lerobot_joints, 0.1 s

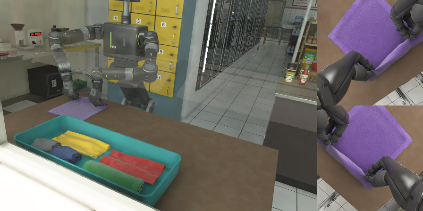R joints 81 25 -106 82 95 -69 44, 405 -81 839, -71 -5 -70, 67 23 -70, 0, tips 14 39 124, 21 54 126, 5 52 125, -13 47 122, -27 49 109. L joints 60 29 -75 88 74 -87 52, 392 88 840, -71 -5 -70, -70 13 70, 0, tips 16 -38 125, 22 -52 126, 5 -51 125, -12 -47 122, -28 -49 110. Torso joints 334. Base. Camera 1576 1057 1463, -84 -39 -38, -46 89 9
{"right_j1.pos": 81.1, "right_j2.pos": 25.0, "right_j3.pos": -105.5, "right_j4.pos": 82.3, "right_j5.pos": 95.0, "right_j6.pos": -69.4, "right_j7.pos": 43.5, "right_grip.pos": 0, "right_thumb_x.pos": 14.0, "right_thumb_y.pos": 39.4, "right_thumb_z.pos": 124.1, "right_index_x.pos": 20.9, "right_index_y.pos": 53.7, "right_index_z.pos": 126.3, "right_middle_x.pos": 5.2, "right_middle_y.pos": 51.7, "right_middle_z.pos": 125.2, "right_ring_x.pos": -12.8, "right_ring_y.pos": 47.2, "right_ring_z.pos": 122.0, "right_little_x.pos": -27.1, "right_little_y.pos": 48.5, "right_little_z.pos": 109.2, "left_j1.pos": 60.4, "left_j2.pos": 29.2, "left_j3.pos": -75.2, "left_j4.pos": 88.3, "left_j5.pos": 74.3, "left_j6.pos": -86.9, "left_j7.pos": 51.6, "left_grip.pos": 0, "left_thumb_x.pos": 15.8, "left_thumb_y.pos": -38.2, "left_thumb_z.pos": 125.1, "left_index_x.pos": 21.9, "left_index_y.pos": -51.8, "left_index_z.pos": 126.1, "left_middle_x.pos": 4.9, "left_middle_y.pos": -50.7, "left_middle_z.pos": 125.2, "left_ring_x.pos": -12.4, "left_ring_y.pos": -46.8, "left_ring_z.pos": 121.7, "left_little_x.pos": -27.6, "left_little_y.pos": -49.0, "left_little_z.pos": 109.6, "t1.pos": 333.6, "forward.pos": 0.0, "left.pos": 0.0, "turn_left.pos": 0.0}

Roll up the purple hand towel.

{"right_j1.pos": 80.4, "right_j2.pos": 24.1, "right_j3.pos": -105.3, "right_j4.pos": 79.9, "right_j5.pos": 95.2, "right_j6.pos": -69.4, "right_j7.pos": 42.0, "right_grip.pos": 0, "right_thumb_x.pos": 20.4, "right_thumb_y.pos": 74.5, "right_thumb_z.pos": 105.0, "right_index_x.pos": 19.5, "right_index_y.pos": 31.8, "right_index_z.pos": 115.7, "right_middle_x.pos": 5.0, "right_middle_y.pos": 42.2, "right_middle_z.pos": 119.7, "right_ring_x.pos": -12.8, "right_ring_y.pos": 47.1, "right_ring_z.pos": 122.0, "right_little_x.pos": -27.1, "right_little_y.pos": 48.5, "right_little_z.pos": 109.2, "left_j1.pos": 61.3, "left_j2.pos": 28.8, "left_j3.pos": -76.6, "left_j4.pos": 86.1, "left_j5.pos": 75.0, "left_j6.pos": -85.5, "left_j7.pos": 50.4, "left_grip.pos": 0, "left_thumb_x.pos": 20.1, "left_thumb_y.pos": -77.1, "left_thumb_z.pos": 104.0, "left_index_x.pos": 18.5, "left_index_y.pos": -28.9, "left_index_z.pos": 115.1, "left_middle_x.pos": 4.8, "left_middle_y.pos": -40.3, "left_middle_z.pos": 119.5, "left_ring_x.pos": -12.2, "left_ring_y.pos": -47.3, "left_ring_z.pos": 121.5, "left_little_x.pos": -27.6, "left_little_y.pos": -48.9, "left_little_z.pos": 109.5, "t1.pos": 333.4, "forward.pos": 0.0, "left.pos": 0.0, "turn_left.pos": 0.0}
